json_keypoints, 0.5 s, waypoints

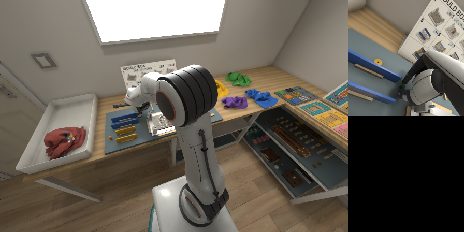R 657 154 38, 0 0 -100, 99 -13 0, 6, tips 21 47 177, 22 85 178, 9 62 106, -14 57 94, -30 56 85. Base. Camera 16 130 669, 64 -23 -74, -34 -94 0
{"arm": {"points": [657.6, 154.3, 157.8, 644.7, 155.8, 37.8, 670.0, 152.4, 37.8], "thumb": [21.2, 46.9, 176.5], "index": [22.1, 85.4, 178.0], "middle": [8.9, 62.2, 105.7], "ring": [-13.9, 57.0, 93.7], "little": [-30.2, 55.6, 84.8]}, "base": [0.0, 0.0, 0.000]}

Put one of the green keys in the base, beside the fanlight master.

{"arm": {"points": [657.7, 154.3, 158.2, 647.3, 155.6, 38.3, 667.1, 152.8, 38.2], "thumb": [21.2, 51.9, 176.5], "index": [22.1, 81.4, 178.0], "middle": [8.7, 62.0, 105.9], "little": [-29.9, 55.7, 85.0]}, "base": [-0.2, -0.7, 0.000]}
